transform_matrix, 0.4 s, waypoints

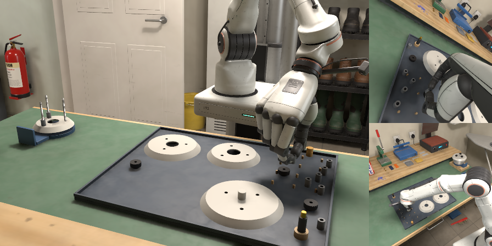R 574 349 872, 0 0 -100, 98 -20 0, 0, tips 24 49 155, 26 78 157, 9 63 92, -15 59 82, -31 58 74. Base. Camera 1359 528 1263, -81 -46 -36, -50 87 0
matrix: 0.202 0.979 0.003 0.574 0.979 -0.202 0.001 0.349 0.002 0.003 -1.000 0.872; gripper: 0.000; thumb: 0.024 0.049 0.155; index: 0.026 0.078 0.157; middle: 0.009 0.063 0.092; ring: -0.015 0.059 0.082; little: -0.031 0.058 0.074
base: 0.000 0.000 0.000

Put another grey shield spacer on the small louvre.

matrix: 0.572 0.820 -0.006 0.582 0.821 -0.572 0.000 0.188 -0.003 -0.005 -1.000 0.897; thumb: 0.025 0.053 0.153; index: 0.027 0.075 0.155; ring: -0.015 0.060 0.082; little: -0.030 0.057 0.075
